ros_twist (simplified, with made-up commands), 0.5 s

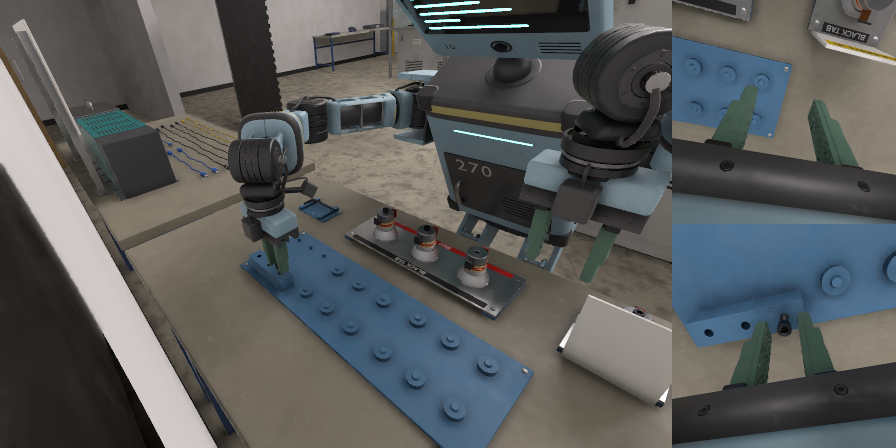R 640 -170 945, 0 0 -100, 1 100 0, 26. L 483 239 1075, -1 0 -100, 1 100 0, 48. Base. Camera 882 293 1347, -55 -64 -54, -72 69 -7

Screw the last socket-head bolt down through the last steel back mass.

right_twist: {linear: {x: 0.000, y: 0.000, z: 0.000}, angular: {x: 0.00, y: 0.01, z: 0.00}}
right_gripper: {position: 0.000}
left_twist: {linear: {x: 0.000, y: 0.000, z: 0.000}, angular: {x: 0.00, y: 0.00, z: 0.00}}
left_gripper: {position: 0.048}
cmd_vel: {linear: {x: 0.000, y: 0.000}, angular: {z: 0.000}}
